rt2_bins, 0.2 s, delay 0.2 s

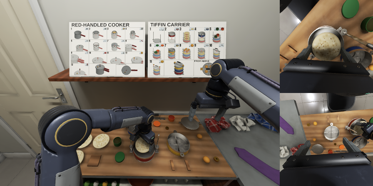R 391 -289 324, 0 0 -100, 0 100 0, 110. L 420 -25 92, 0 0 -100, 72 70 0, 95. Base. Head 0 31. Camera 62 -1 652, 86 0 -51, 0 -100 0

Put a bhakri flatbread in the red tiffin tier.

0 128 128 128 128 128 128 0 128 128 112 127 128 129 37 128 128 128 128 128
